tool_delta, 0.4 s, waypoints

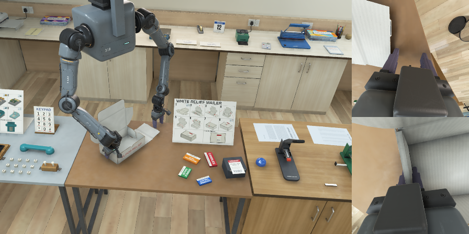R -373 1420 1484, -30 92 24, 62 0 78, 14. L -70 1420 1829, 1 100 1, 63 -2 78, 60. Base. Camera 1442, 2 59 80, 100 -4 0

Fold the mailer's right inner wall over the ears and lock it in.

R501500505500503500498 L501497506500500499500 B500500500
